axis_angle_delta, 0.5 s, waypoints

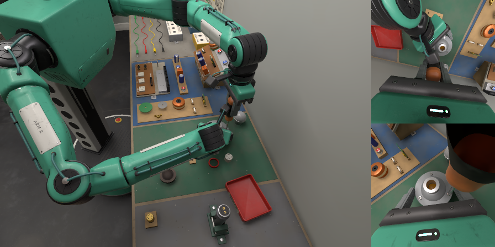R 673 -89 852, 1 70 -72, 100 -2 -1, 98. L 708 -107 1008, 0 1 -100, -55 83 1, 29. Base. Camera 709 -579 1497, -19 59 -78, 95 32 0

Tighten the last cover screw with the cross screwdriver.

right position: 0.0 0.1 0.0; rotation: 0.97 -0.16 -0.18 0.3; gripper: 8.8
left position: 0.0 0.1 0.4; rotation: 0.00 0.01 -1.00 36.0; gripper: 0.0
base: 0.0 0.0 0.0
